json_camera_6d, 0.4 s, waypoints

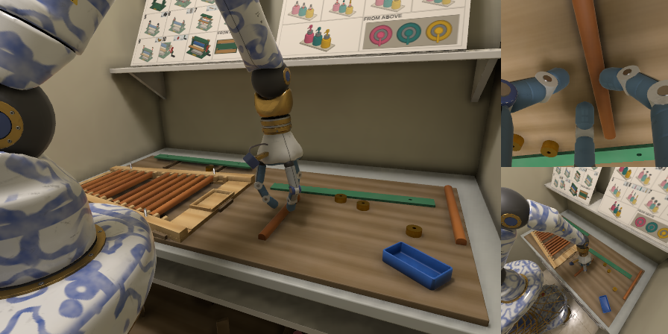R 73 71 685, 14 95 28, -34 -22 91, 30, tips 0 -24 146, 20 12 147, -20 12 147. Base. Camera 1147, -5 -94 -32
{"arm": {"position": [0.073, 0.071, 0.685], "rotation": [-0.930, 0.222, -0.292, -0.340, -0.219, 0.915], "gripper": 0.030, "thumb": [0.000, -0.024, 0.146], "index": [0.020, 0.012, 0.147], "middle": [-0.020, 0.012, 0.147]}, "base": [0.000, 0.000, 0.000]}

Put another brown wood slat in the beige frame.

{"arm": {"position": [0.070, 0.077, 0.692], "rotation": [-0.997, 0.072, -0.031, -0.053, -0.322, 0.945], "gripper": 0.031, "thumb": [0.000, -0.023, 0.147], "index": [0.020, 0.012, 0.147], "middle": [-0.020, 0.012, 0.147]}, "base": [0.000, 0.000, 0.000]}
